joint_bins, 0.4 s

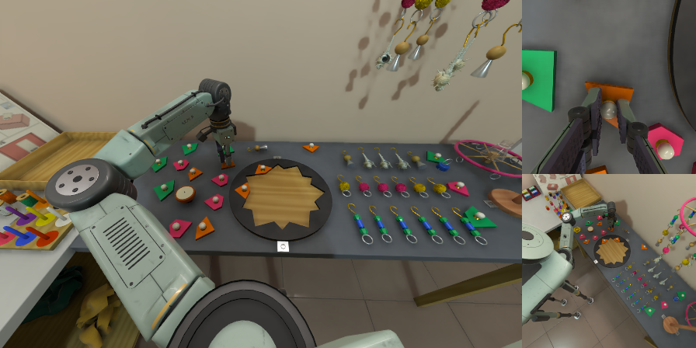R joints -45 100 81 90 -100 -99 23, 770 -11 30, 0 0 -100, -94 -35 0, 16. Torso joints 608. Base. Head -13 45. Camera 235 -19 462, 69 -16 -70, -23 -97 0

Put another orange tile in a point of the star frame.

131 140 118 129 115 118 111 0 128 128 128 128 128 128
